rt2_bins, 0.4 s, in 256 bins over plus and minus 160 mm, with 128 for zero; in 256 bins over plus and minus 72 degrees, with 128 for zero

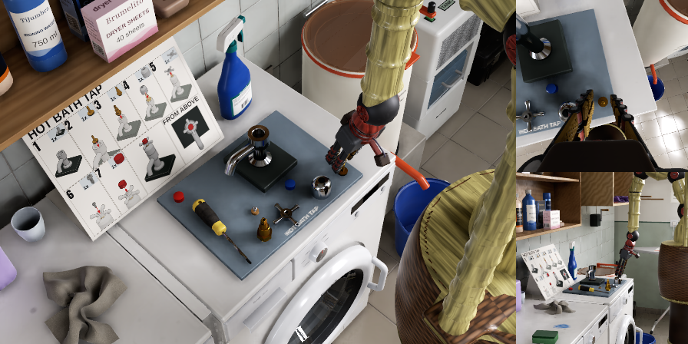R 487 20 66, 33 1 -94, 3 -100 0, 35. Camera -269 647 1296, 54 -28 -79, -52 -85 -5

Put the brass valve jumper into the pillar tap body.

0 128 128 123 128 128 128 187
